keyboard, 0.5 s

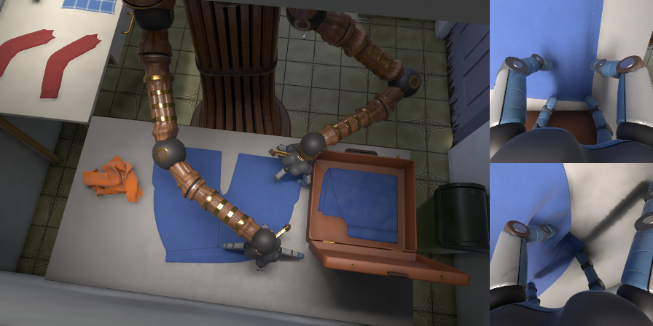R 33 1459 163, 0 100 1, -13 1 -99, 60, tips 0 -53 179, 146 0 157, 0 26 179, -145 0 158. L 153 1445 488, -17 98 2, -60 -12 79, 100, tips 0 60 179, 60 0 179, 0 -60 179, -59 0 179. Base. Camera 1477, -2 94 34, 100 2 0

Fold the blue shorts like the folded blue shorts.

R> d1 w4 x33 thumb 0 20 -1 middle 0 -7 0 L> x1
